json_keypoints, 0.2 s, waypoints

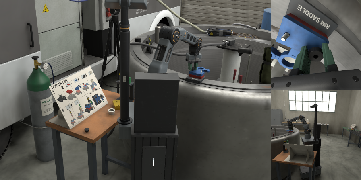R 415 -285 1120, 0 0 -100, -23 97 0, 28. Base. Camera -1694 104 1949, 90 0 -43, 1 -100 1
{"arm": {"points": [415.9, -284.5, 1240.5, 420.9, -308.0, 1120.5, 410.0, -261.0, 1120.5]}, "base": [0.0, 0.0, 0.000]}

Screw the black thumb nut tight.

{"arm": {"points": [416.9, -283.7, 1239.4, 413.9, -293.6, 1119.5, 418.9, -274.2, 1119.4]}}
